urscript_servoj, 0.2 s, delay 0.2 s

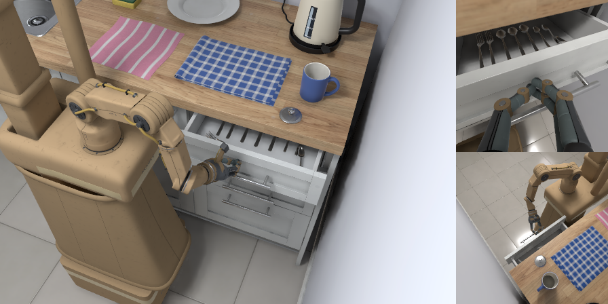R joints 12 61 106 71 68 -93, 410 119 69, 29 80 -52, 94 -34 -1, 0, tips 0 -1 121, 10 6 123, -10 5 123. Torso joints 424. Camera 647 -599 1081, -21 58 -79, 93 36 2
servoj([0.2171, 1.0726, 1.8466, 1.2391, 1.1805, -1.6249])
rq_move(255)
set_thumb([0.000, -0.001, 0.121])
set_index([0.010, 0.006, 0.123])
set_middle([-0.010, 0.005, 0.123])
set_torso([0.424])

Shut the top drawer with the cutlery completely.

servoj([-0.0806, 1.1346, 1.7515, 1.4311, 1.1681, -1.6024])
set_thumb([0.000, 0.000, 0.121])
set_index([0.010, 0.002, 0.122])
set_middle([-0.010, 0.003, 0.122])
